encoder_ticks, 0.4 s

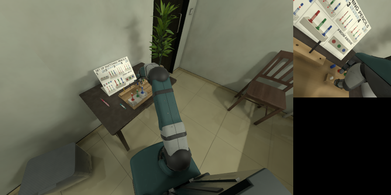R joints 4 50 75 16 -15, 775 -49 76, 5 -16 -99, 99 13 3, 11, tips 15 29 125, 15 65 125, 7 43 74. Torso joints 529. Base. Camera 15 147 728, 62 -21 -75, -32 -95 0
2098,2614,2903,2226,1882,11,15,29,125,15,65,125,7,43,74,529,0,0,2048

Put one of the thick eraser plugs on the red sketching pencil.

2097,2621,2908,2207,1884,11,15,29,125,15,65,125,6,44,73,529,0,0,2048
